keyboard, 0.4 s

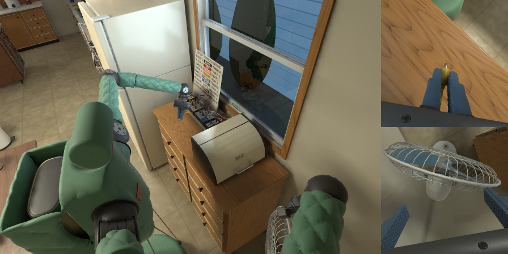R 271 713 280, 0 100 0, -29 0 96, 110. L -176 1068 1249, -24 86 -46, -88 1 48, 10. Base. Camera 1142, -6 68 73, 100 9 0

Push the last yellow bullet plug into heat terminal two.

R> d1 w1 L> d19 r21 w63 i14 e1 l9 x10
